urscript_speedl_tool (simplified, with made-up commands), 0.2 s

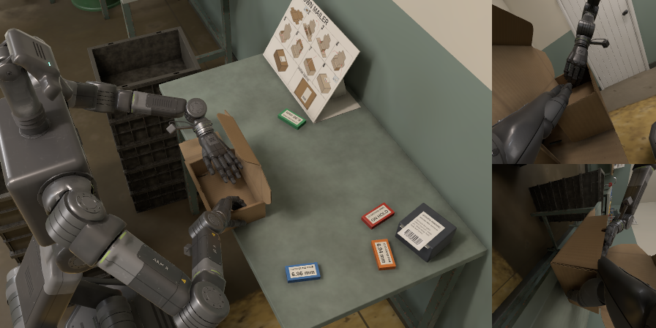R -57 1389 977, 68 70 21, -37 7 93, 9, tips 13 39 126, 21 65 124, 4 61 124, -12 64 121, -27 66 109. L -140 1407 1165, 9 91 -41, -54 39 75, 26, tips 50 -105 74, 27 -144 96, 4 -150 107, -17 -144 98, -41 -127 79. Base. Camera 1415, -2 76 65, 100 3 0

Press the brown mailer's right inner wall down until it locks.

right: speedl(in_tool([-0.061, -0.011, -0.027, 0.11, 0.29, 0.04]), a=5)
right: rq_move(255)
right: set_thumb([0.000, 0.000, 0.000])
right: set_index([0.000, 0.000, 0.000])
right: set_middle([0.000, 0.000, 0.000])
right: set_ring([0.000, 0.000, 0.000])
right: set_little([0.000, 0.000, 0.000])
left: speedl(in_tool([-0.004, -0.001, 0.001, 0.00, 0.00, 0.00]), a=5)
left: rq_move(183)
left: set_thumb([-0.001, 0.001, 0.005])
left: set_index([0.000, 0.000, 0.000])
left: set_middle([0.000, -0.020, -0.020])
left: set_ring([0.000, 0.000, 0.000])
left: set_little([0.000, 0.000, 0.000])
set_base([0.000, 0.000, 0.00])
